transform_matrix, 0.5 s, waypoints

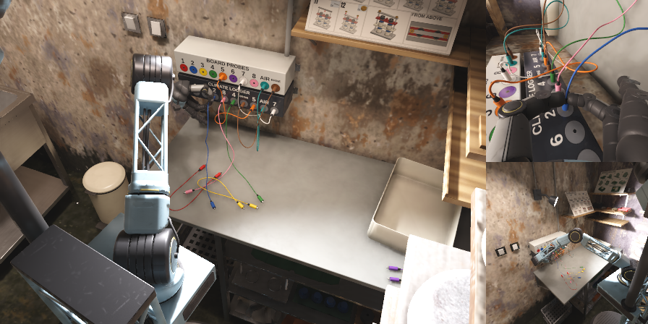R 799 327 240, 49 -78 -38, -7 40 -92, 1, tips 0 -14 157, 30 99 175, 0 10 159, -30 99 175. Base. Camera -249 -486 1239, 59 37 -72, 52 -85 -2
matrix: -0.868 -0.070 0.491 0.799 -0.476 0.397 -0.785 0.327 -0.140 -0.915 -0.378 0.240; gripper: 0.001; thumb: 0.000 -0.014 0.157; index: 0.030 0.099 0.175; middle: 0.000 0.010 0.159; ring: -0.030 0.099 0.175
base: 0.000 0.000 0.000

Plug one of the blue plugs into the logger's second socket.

matrix: -0.868 -0.069 0.491 0.813 -0.476 0.397 -0.785 0.330 -0.140 -0.915 -0.377 0.239; gripper: 0.000; thumb: 0.000 0.004 0.146; index: 0.030 0.095 0.176; middle: 0.000 -0.017 0.139; ring: -0.030 0.095 0.176
